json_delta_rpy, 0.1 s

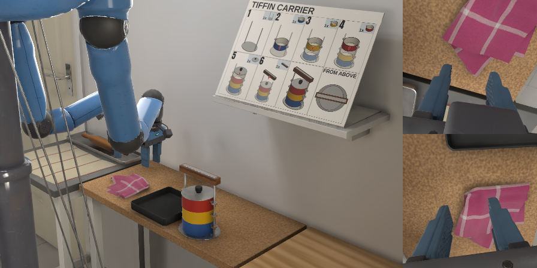R 461 51 114, -1 6 -100, -100 -9 0, 46. L 450 187 114, 1 -6 -100, -100 -9 -1, 46. Base. Camera -792 -1335 876, 69 64 -34, 68 -74 0

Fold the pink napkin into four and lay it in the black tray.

{"right": {"position": {"x": -0.2, "y": 1.8, "z": -0.3}, "rotation": {"roll": 0.0, "pitch": 0.1, "yaw": -1.9}}, "left": {"position": {"x": 4.1, "y": 3.6, "z": -0.4}, "rotation": {"roll": 0.0, "pitch": 0.2, "yaw": -2.2}}}
